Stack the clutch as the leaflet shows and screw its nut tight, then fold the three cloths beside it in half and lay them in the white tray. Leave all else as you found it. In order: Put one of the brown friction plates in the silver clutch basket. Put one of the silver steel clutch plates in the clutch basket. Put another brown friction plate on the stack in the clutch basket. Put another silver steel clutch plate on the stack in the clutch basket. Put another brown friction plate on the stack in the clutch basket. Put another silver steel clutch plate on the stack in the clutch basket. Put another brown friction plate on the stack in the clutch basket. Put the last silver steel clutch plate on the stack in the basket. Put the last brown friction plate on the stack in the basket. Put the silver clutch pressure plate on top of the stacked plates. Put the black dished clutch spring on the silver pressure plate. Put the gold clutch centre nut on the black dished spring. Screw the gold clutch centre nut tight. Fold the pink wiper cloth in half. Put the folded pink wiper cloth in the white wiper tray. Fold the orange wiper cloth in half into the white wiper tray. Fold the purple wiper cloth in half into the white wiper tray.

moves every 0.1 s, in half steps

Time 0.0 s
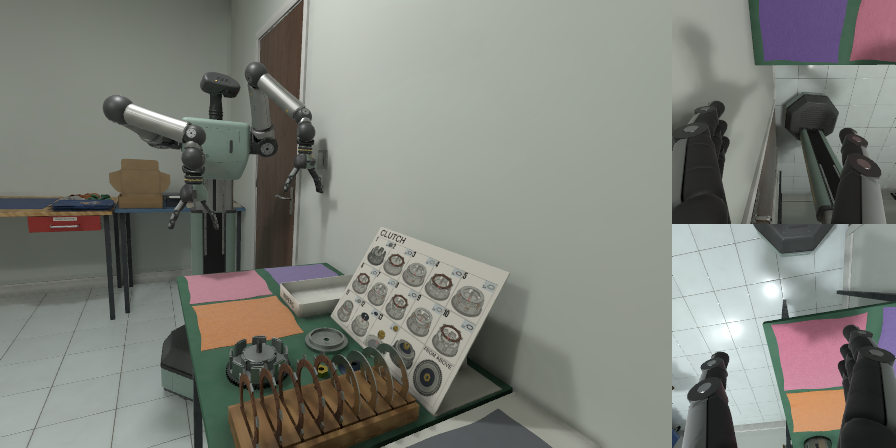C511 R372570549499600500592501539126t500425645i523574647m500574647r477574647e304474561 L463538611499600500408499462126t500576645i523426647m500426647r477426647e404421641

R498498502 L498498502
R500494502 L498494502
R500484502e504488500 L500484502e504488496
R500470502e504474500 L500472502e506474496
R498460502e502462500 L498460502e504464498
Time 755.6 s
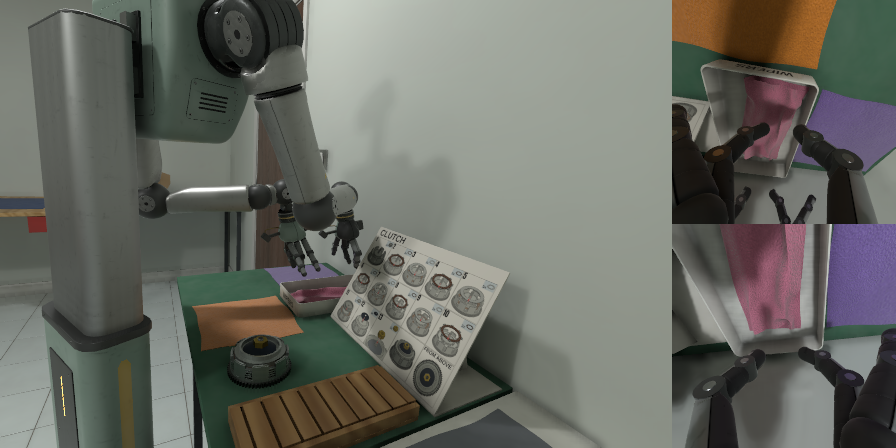C511 R514586524523597504460505592037t500469645i523602629m500524646r477602629e484530433 L468586505518598508447503585026t500520645i523398629m500476647r477398630e371539478

R488450507498490494500 L496450490494500494500
R490456506498490494500 L496456490496500494500
R492470504498494496500 L494470492
R494484502 L496484496
R498494500500498500500
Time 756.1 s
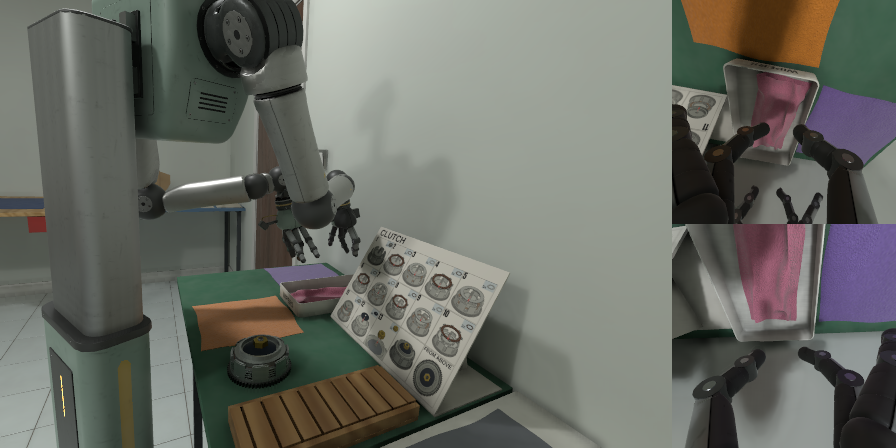C511 R512577525526596504455508589037t500469645i523602629m500524646r477602629e484530435 L467578504521598505447507585026t500520645i523398629m500476647r477398630e371539475

hold
hold
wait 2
L498498498t500506499m500504500
Lt500506500m500503501
Lt500506500
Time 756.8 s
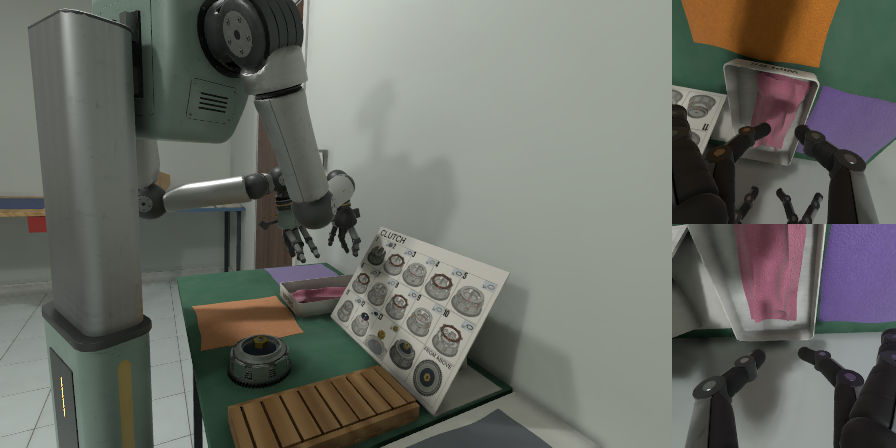C511 R512577525526597505455508589037t500469645i523602629m500524646r477602629e484530435 L467578504521598505447507585027t500523645i523398629m500478647r477398630e371539475

Lt500507500m500503500
R498498498 Lt500507500m500504500
Lt500507500m500505500
Lm500504500
Lm500505499
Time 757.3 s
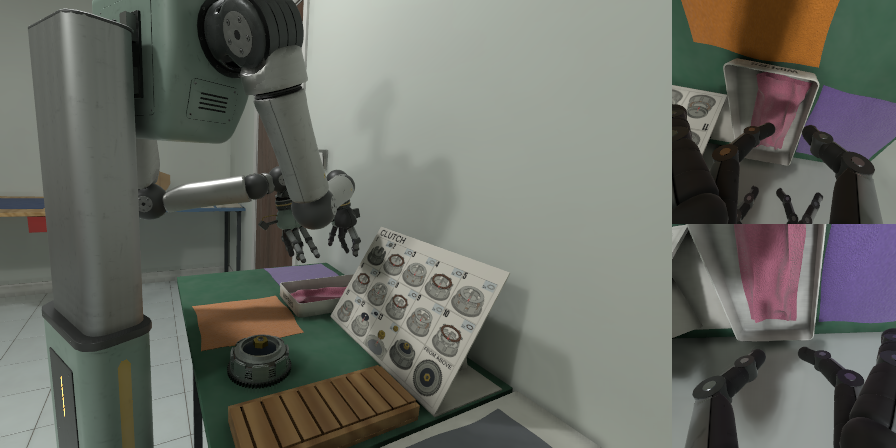C511 R512577525526597505455508589037t500469645i523602629m500524646r477602629e484530435 L467578504521598505447507585031t500531645i523398629m500483648r477398630e371539475

Lm500504499
hold
Lm500502500
hold
Lm500501500
hold
L500498498
hold
L500500498
